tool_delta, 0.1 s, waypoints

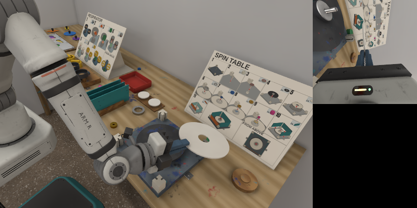R 98 449 391, 84 21 50, 19 -98 10, 3. Base. Camera 1443, 2 61 79, 100 -4 0

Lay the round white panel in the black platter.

R545500462498502500497 B499500500
